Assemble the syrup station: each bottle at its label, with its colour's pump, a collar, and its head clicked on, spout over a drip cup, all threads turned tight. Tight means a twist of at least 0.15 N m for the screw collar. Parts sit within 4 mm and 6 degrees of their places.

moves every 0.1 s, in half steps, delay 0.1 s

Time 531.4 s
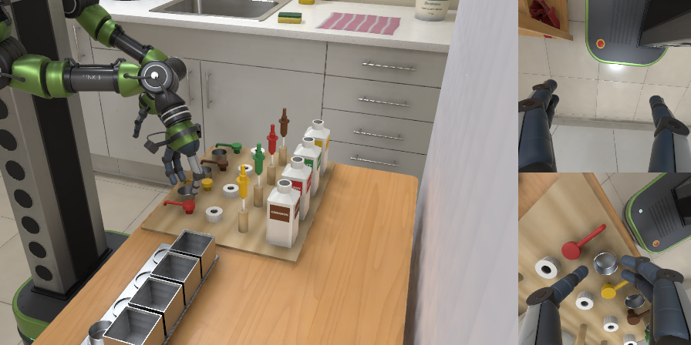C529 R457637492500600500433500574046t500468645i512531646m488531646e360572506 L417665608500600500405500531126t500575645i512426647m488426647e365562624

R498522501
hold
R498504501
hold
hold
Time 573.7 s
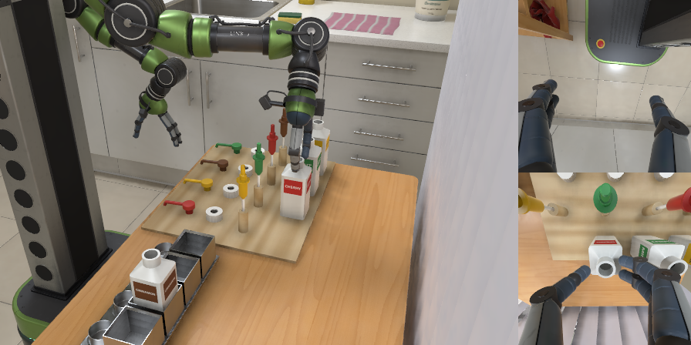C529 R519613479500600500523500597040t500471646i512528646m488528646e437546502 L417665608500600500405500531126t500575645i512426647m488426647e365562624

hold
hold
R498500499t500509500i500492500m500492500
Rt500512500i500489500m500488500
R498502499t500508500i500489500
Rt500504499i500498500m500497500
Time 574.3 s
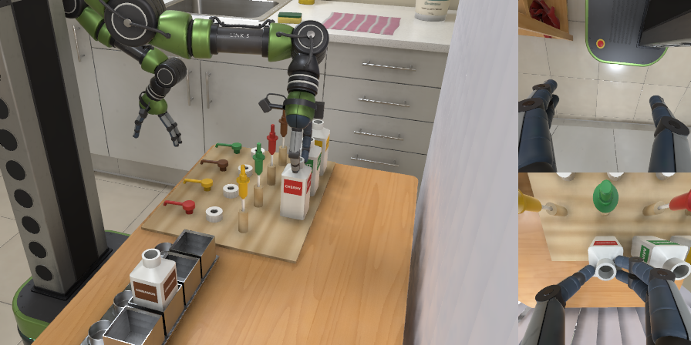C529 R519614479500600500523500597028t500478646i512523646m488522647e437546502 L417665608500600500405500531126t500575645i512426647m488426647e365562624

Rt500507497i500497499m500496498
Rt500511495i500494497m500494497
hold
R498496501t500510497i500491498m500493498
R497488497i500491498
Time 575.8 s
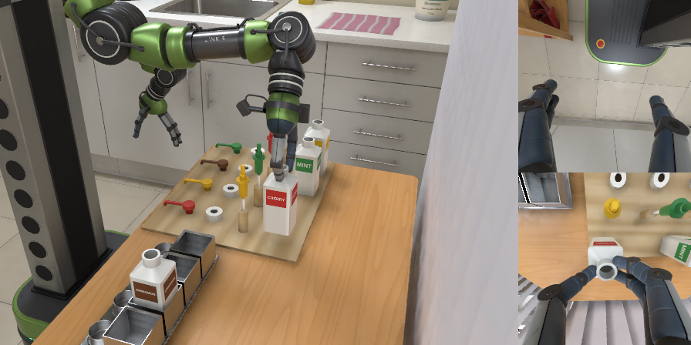C529 R508604451501600502522498597020t500482644i512519646m488519646e429552491 L417665607500600500405500531126t500575645i512426647m488426647e365562624

R383466436502500499500
R373468450
R370474455
R374480460
R383486464502500501500
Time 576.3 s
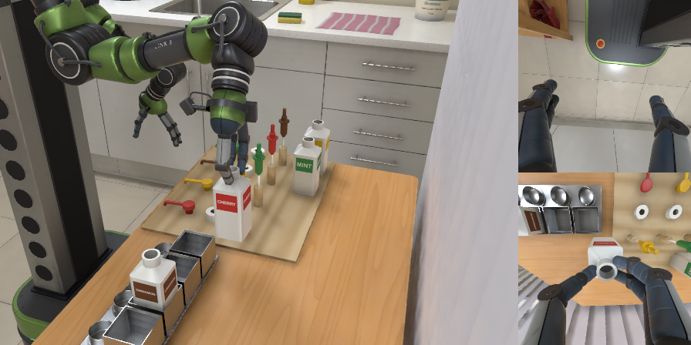C529 R484598439502600503522497597020t500482644i512519646m488519646e413562488 L417665608500600500405500531126t500575645i512426647m488426647e365562624

R406490471
R432494481
R461496489
R480498496
hold
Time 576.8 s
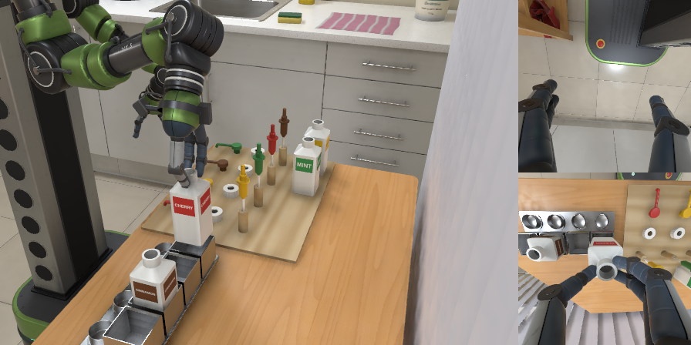C529 R469596434501600504522496597020t500482644i512519646m488519646e401567489 L417665607500600500405500531126t500575645i512426647m488426647e365562624

hold
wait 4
Rt500507498i500491497m500492497
hold
hold
R499506502502498499500
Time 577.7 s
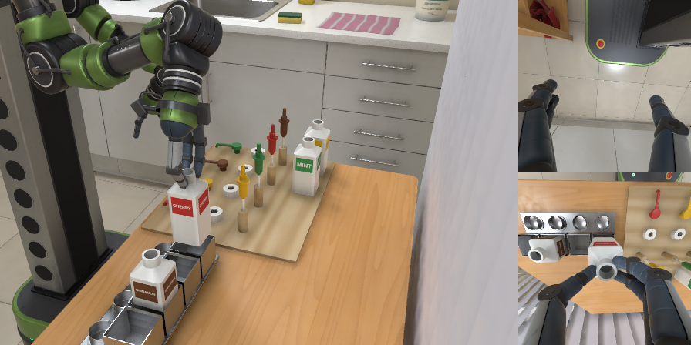C529 R468596434501600504522496597020t500482645i512519646m488518646e401567489 L417665607500600500405500531126t500575645i512426647m488426647e365562624

R501514502502496501500
R500524500
R500530500502498501500
R498536501
R498542501
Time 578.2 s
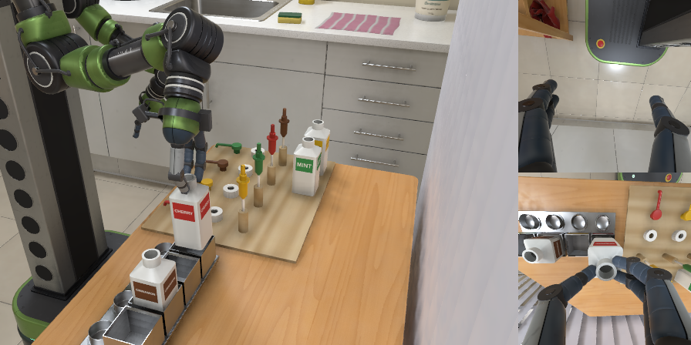C529 R469600434500600505520495598020t500482645i512519646m488518646e400567489 L417665607500600500405500531126t500575645i512426647m488426647e365562624

R498552501
R497558503
R499556502
R499546502
R498528501
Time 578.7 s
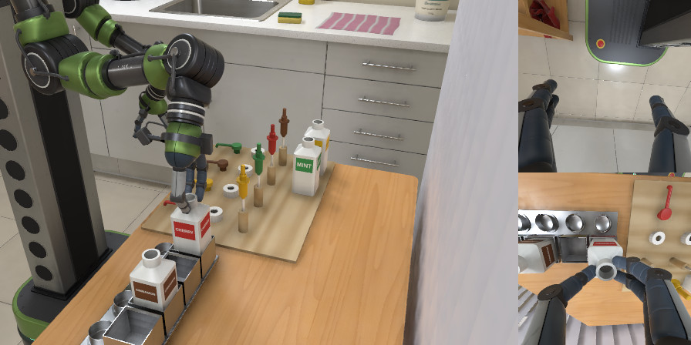C529 R468610434500600506521494598020t500482645i512519646m488518646e399567490 L417665607500600500405500531126t500575645i512426647m488426647e365562624

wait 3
Rt500506499i500493498m500494499
Rt500502499i500498499m500498499
Rt500499500i500501500m500501500
R498496501t500498500i500502500m500502500
R499484502t500497500i500503500m500503500
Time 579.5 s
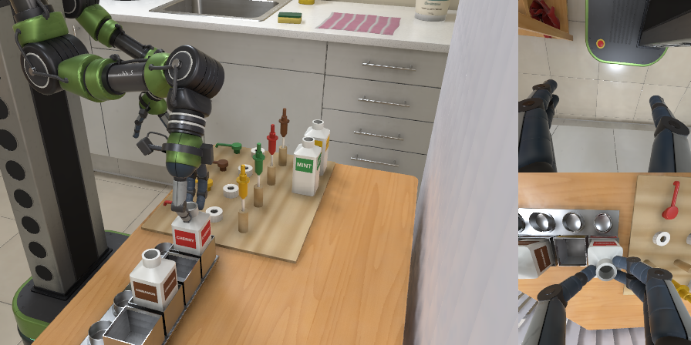C529 R469614434500600506521494598022t500481645i512520646m488519646e398568491 L417665608500600500405500531126t500575645i512426647m488426647e365562624

R501468504t500496500i500504500m500504500
R511456516t500492500i500507500m500507500
R524454532
R547458559498500501500
R566464583
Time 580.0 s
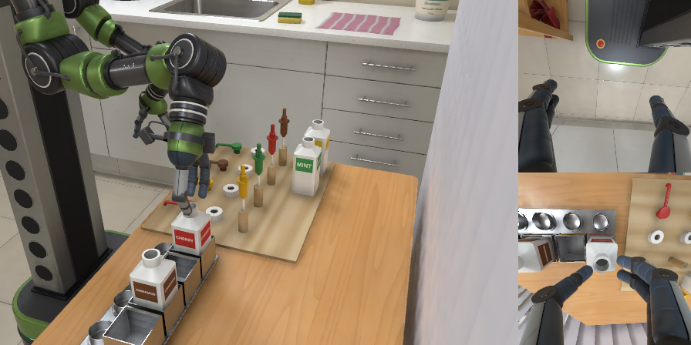C529 R470608435500600506521494598036t500473645i512526646m488526646e399567491 L417665607500600500405500531126t500575645i512426647m488426647e365562624

R582468601498500501500
R589472609498500501500
R592480615498502499500
R593490617498502499500
R593500617
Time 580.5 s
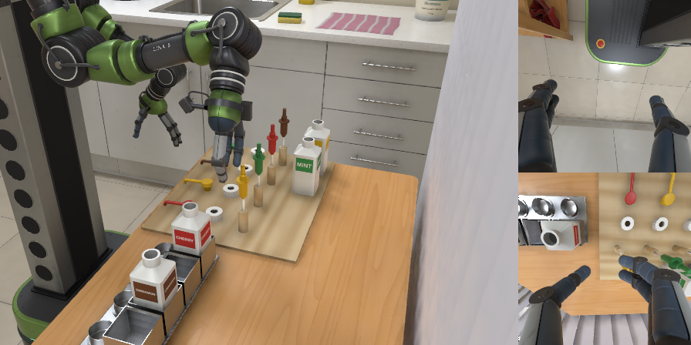C529 R486602454500600504521496598039t500471645i512528646m488527646e409564494 L417665608500600500405500531126t500575645i512426647m488426647e365562624

R593504617498500499500
R593506617
R592506615498500499500
R594506614
R592508615498502499500
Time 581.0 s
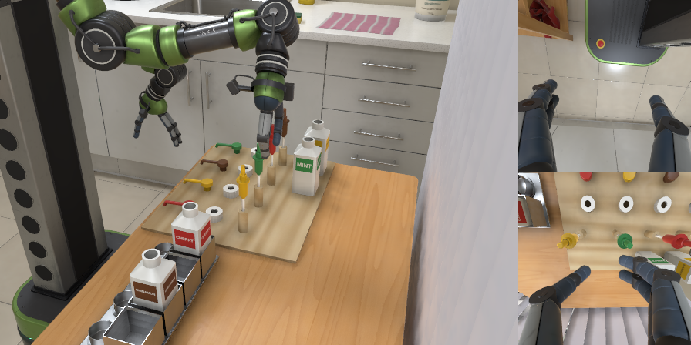C529 R505603477500600502521498598039t500471645i512528646m488527646e424557501 L417665608500600500405500531126t500575645i512426647m488426647e365562624

R589508611
R582506603498500499500
R566504583
R547502561
R525500536
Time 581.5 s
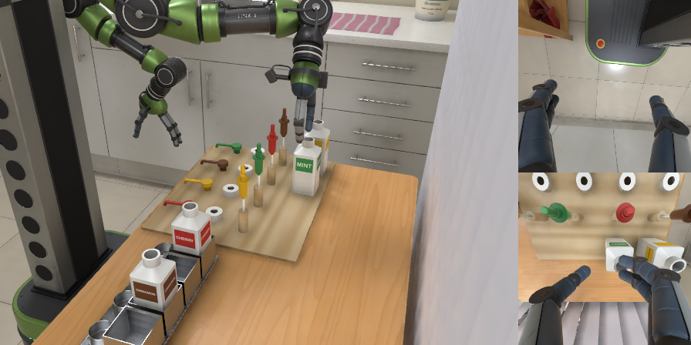C529 R523605499500600500522500598039t500471645i512528646m488527646e441543510 L417665608500600500405500531126t500575645i512426647m488426647e365562624

hold
hold
hold
hold
hold
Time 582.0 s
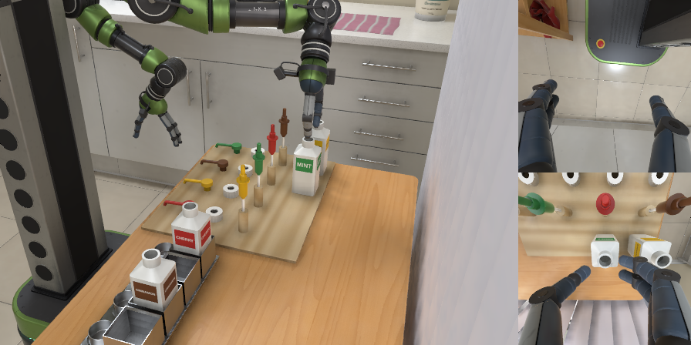C529 R527605503500600500522500598039t500471645i512528646m488527646e445538512 L417665608500600500405500531126t500575645i512426647m488426647e365562624

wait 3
R498508499500502500500
R497516497
R497530497
R497540497500502500500
R496540499
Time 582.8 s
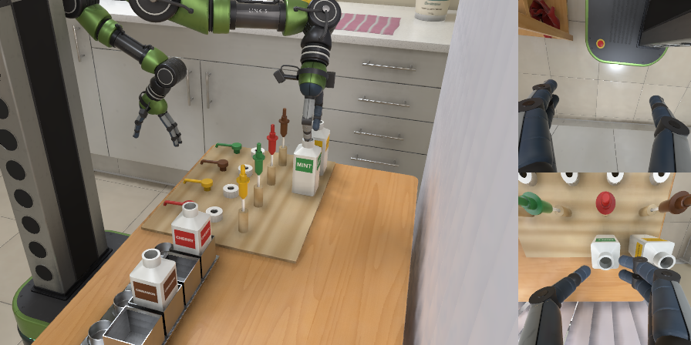C529 R527608503500600500523500597039t500471645i512528646m488527646e446537512 L417665608500600500405500531126t500575645i512426647m488426647e365562624

R496532501
R496520501
hold
hold
hold
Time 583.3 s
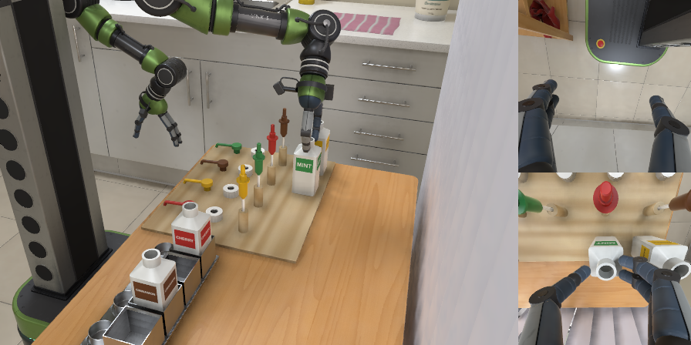C529 R526614503500600500523500597039t500471645i512528646m488527646e448534513 L417665608500600500405500531126t500575645i512426647m488426647e365562624

hold
R498500499t500508500i500492500m500492500
Rt500511500i500489500m500489500
R498500499t500508500i500492500m500493500
R498500499t500503499i500497499
Rt500506498i500496499m500495499
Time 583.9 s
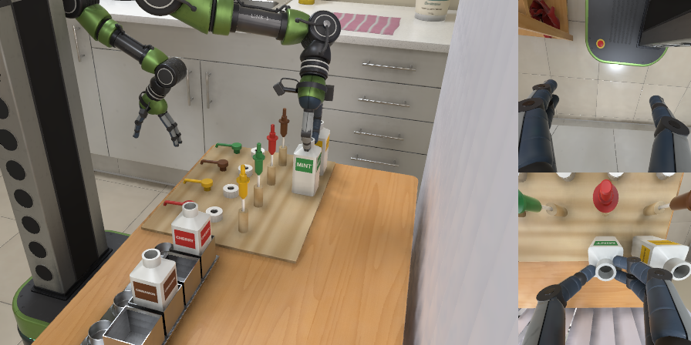C529 R527614503500600500523500597023t500480645i512520646m488520647e448534513 L417665608500600500405500531126t500575645i512426647m488426647e365562624

Rt500510496i500493497m500492497
Rt500509497i500493498
R498496499t500509497i500492498
R494484495m500493498
R493470490
R488454468
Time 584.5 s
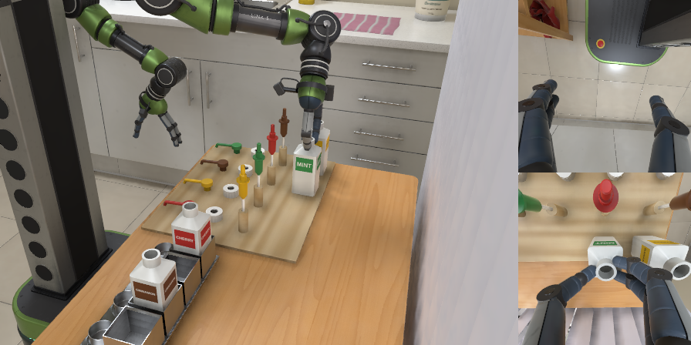C529 R527614503500600500523500597020t500481644i512519646m488518646e448534512 L417665608500600500405500531126t500575645i512426647m488426647e365562624

R479446444
R468446412
R460450387
R456456373
R455460367502500499500
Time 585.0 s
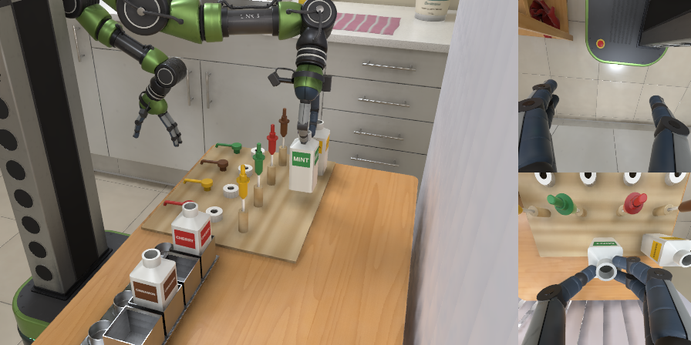C529 R523604491500600500523500597020t500482644i512519646m488518646e440544507 L417665608500600500405500531126t500575645i512426647m488426647e365562624

R452462366
R452460366
R452460366
R449460369500500500500
R443460371
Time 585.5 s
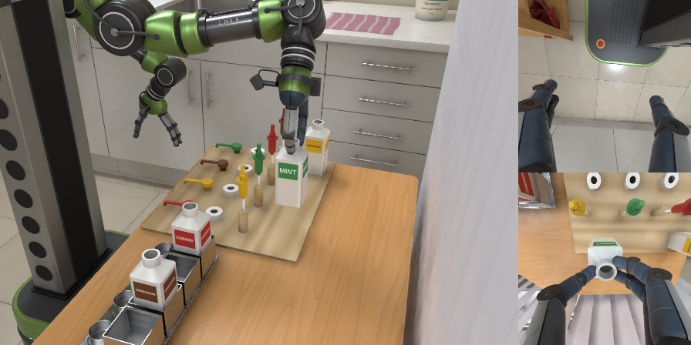C529 R514597464501600501523499597020t500482644i512519646m488518646e433550495 L417665608500600500405500531126t500575645i512426647m488426647e365562624

R436460375
R425460380500500500500
R419460386
R412460393
R407460396501498502500
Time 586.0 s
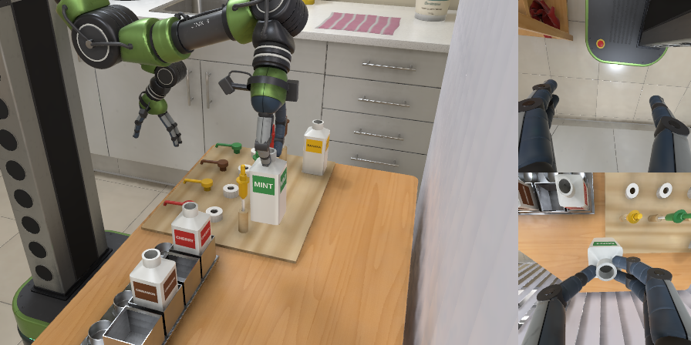C529 R501589439501600502523498597020t500482644i512519646m488518646e426553485 L417665607500600500405500531126t500575645i512426647m488426647e365562624

R405460397
R404460395502500499500
R405462397
R405462397
R403466397
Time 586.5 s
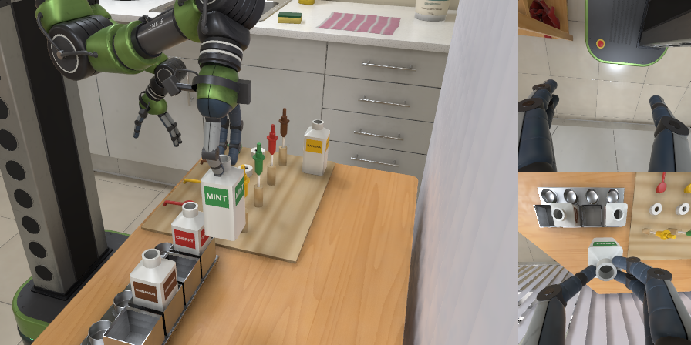C529 R484582419501600503522497597020t500482644i512519646m488518646e418555476 L417665607500600500405500531126t500575645i512426647m488426647e365562624

R402470395
R402480395501500502500
R405496397
R414522407
R426550420500500500500
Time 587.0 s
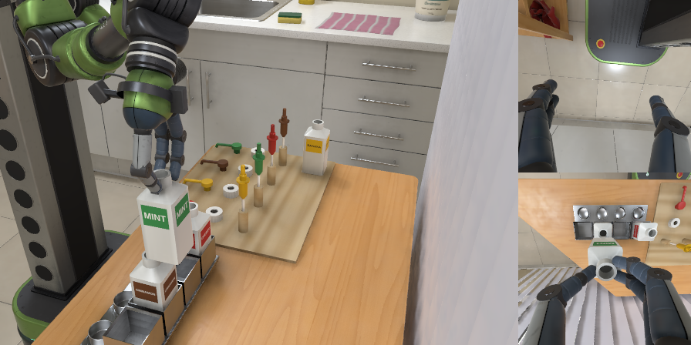C529 R463577396501600504523496597020t500482644i512519646m488518646e411555467 L417665607500600500405500531126t500575645i512426647m488426647e365562624

R445580441
R461596461
R477588480
R488568493
R494540500
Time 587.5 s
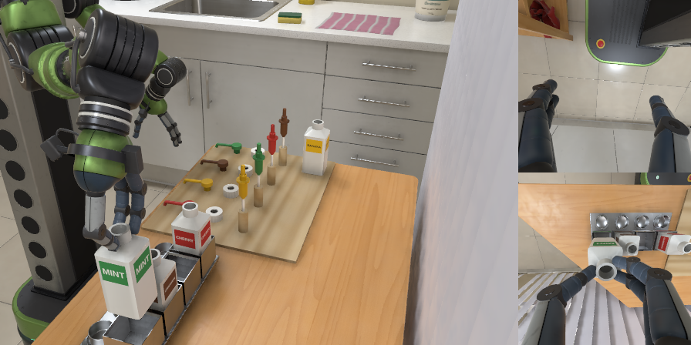C529 R453589384500600505523495597020t500482644i512519646m488518646e405556464 L417665607500600500405500531126t500575645i512426647m488426647e365562624

hold
hold
hold
hold
hold
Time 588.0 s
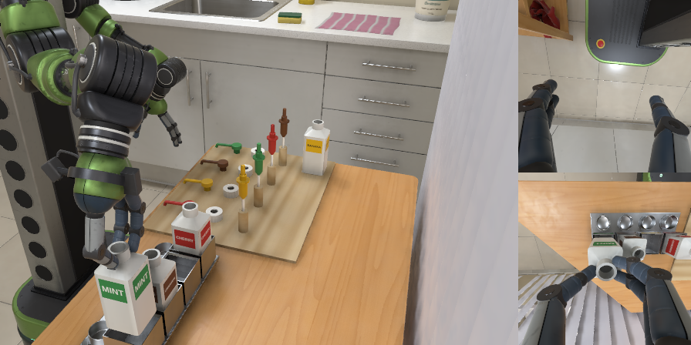C529 R452597383501600504523496597020t500482644i512519646m488518646e404557465 L417665607500600500405500531126t500575645i512426647m488426647e365562624

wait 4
Rt500507498i500492497
hold
R499496504
hold
hold
R499498502
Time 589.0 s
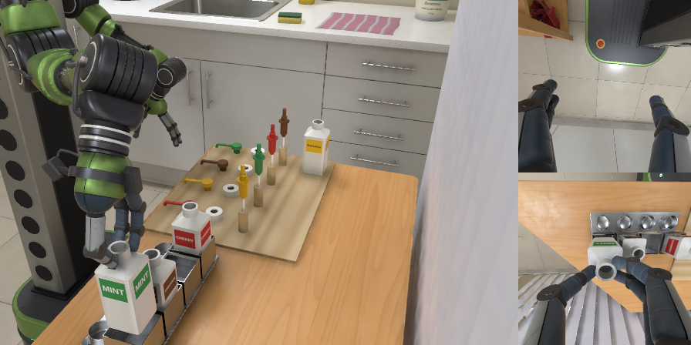C529 R452596384501600504523496597020t500481644i512519646m488518646e404557465 L417665607500600500405500531126t500575645i512426647m488426647e365562624

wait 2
R501506502500498500500
R501514502501498502500
R501522504
R501528504499498504500
R499534502
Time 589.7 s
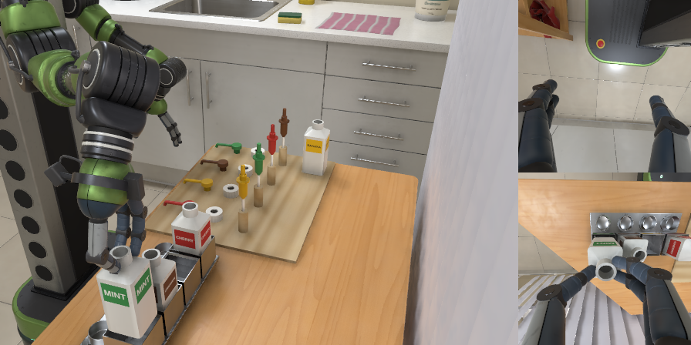C529 R452599384500600504522496597020t500481644i512519646m488518646e404557465 L417665607500600500405500531126t500575645i512426647m488426647e365562624

R499540502
R499552502
R499558502
R499556502
R499546502
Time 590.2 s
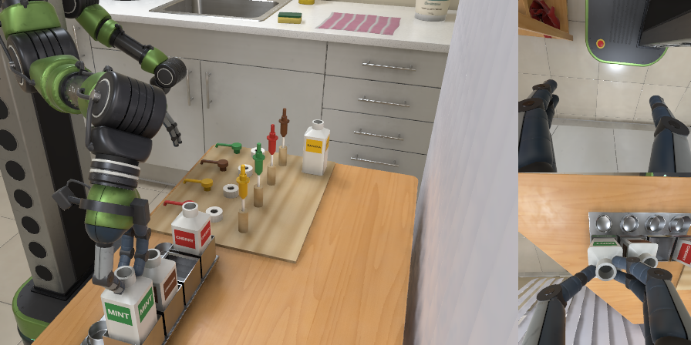C529 R452609384498600504521496598020t500481644i512519646m488518646e404558466 L417665607500600500405500531126t500575645i512426647m488426647e365562624

R499528502
hold
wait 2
Rt500506498i500494498m500495498
R498498501t500502500i500498500m500498500
Rt500499500i500501500m500501500
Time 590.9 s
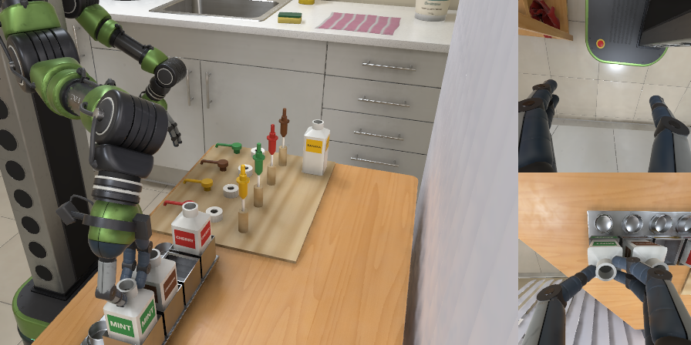C529 R452614384498600504521496598021t500481645i512519646m488519646e403558466 L417665607500600500405500531126t500575645i512426647m488426647e365562624

R498496501t500498500i500502500m500502500
R499484502t500497500i500503500m500503500
R499470504t500496500i500504500m500504500
R507458517499498498500t500493500i500507500m500507500
R516456533500496500500
R533464561500492500500m500505500
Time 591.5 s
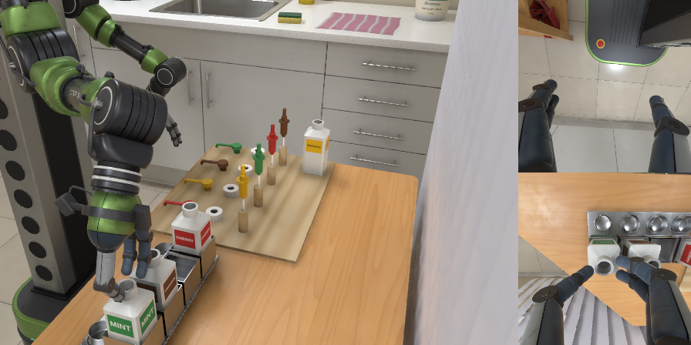C529 R453610384498600504521496598030t500476645i512524646m488523646e403558467 L417665607500600500405500531126t500575645i512426647m488426647e365562624

R549474588500488500500t500498500
R559484608499486498500
R566486618499484498500
R568490624499484498500
R568490626500484500500
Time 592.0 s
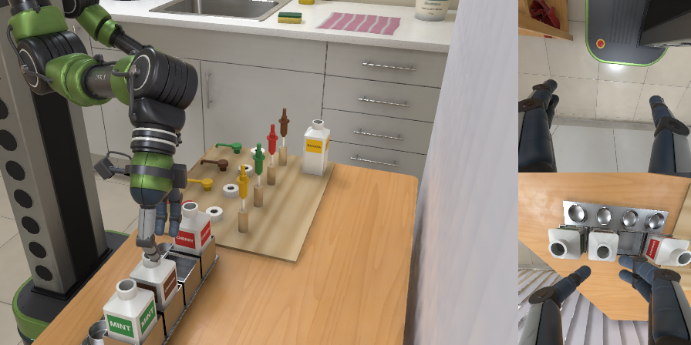C529 R464605403499600503512497599039t500472645i512528646m488528646e404562475 L417665607500600500405500531126t500575645i512426647m488426647e365562624

R568490626500482500500
R568490624500482500500
R568490624501482498500
R568490624501484498500
R568490624501484498500
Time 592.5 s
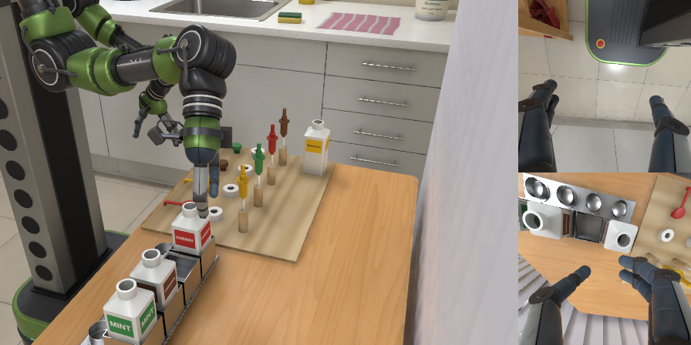C529 R476604425499600502501498600039t500472645i512528646m488528646e405564486 L417665607500600500405500531126t500575645i512426647m488426647e365562624

R568490624500484500500
R568490624500482500500
R568490624500482500500
R568494624499482498500
R570496623499482498500
